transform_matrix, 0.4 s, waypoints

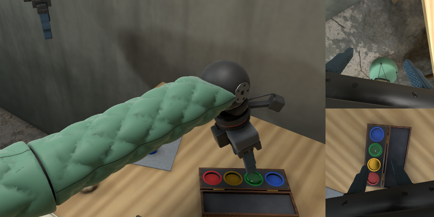R 1135 -276 107, 32 0 -95, 0 -100 0, 50. L 773 251 232, 0 0 -100, 0 -100 0, 110. Camera 814 -754 647, 23 77 -60, 96 -29 0
right matrix: 0.946 0.002 0.324 1.135 0.001 -1.000 0.003 -0.276 0.324 -0.003 -0.946 0.107; gripper: 0.050
left matrix: 1.000 0.001 -0.002 0.773 0.001 -1.000 0.001 0.251 -0.002 -0.001 -1.000 0.232; gripper: 0.110

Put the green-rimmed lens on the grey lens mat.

right matrix: 0.922 0.004 0.388 1.180 0.004 -1.000 0.000 -0.266 0.388 0.002 -0.922 0.062
left matrix: 1.000 0.001 -0.001 0.772 0.001 -1.000 0.002 0.251 -0.001 -0.002 -1.000 0.232
